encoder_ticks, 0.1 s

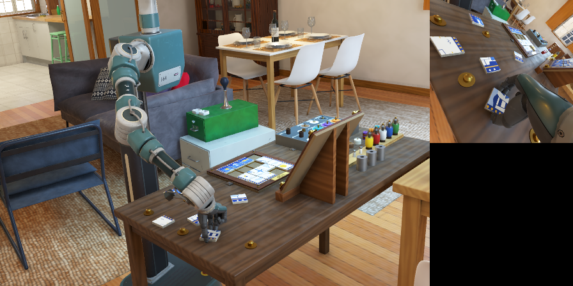R joints 53 43 -76 40 116 -80 -123, 509 -336 795, 0 0 -100, -29 96 0, 53, tips 15 14 124, 24 81 126, 7 82 125, -10 40 66, -21 39 59. Torso joints 792. Base. Camera 1354 -1438 1605, -55 76 -34, 82 56 -7
2656,2541,1187,2500,3371,1135,647,53,15,14,124,24,81,126,7,82,125,-10,40,66,-21,39,59,792,0,0,2048

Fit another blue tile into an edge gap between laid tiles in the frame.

2655,2539,1186,2495,3369,1136,646,39,16,21,124,24,79,126,7,79,125,-10,40,65,-21,39,59,792,0,0,2048
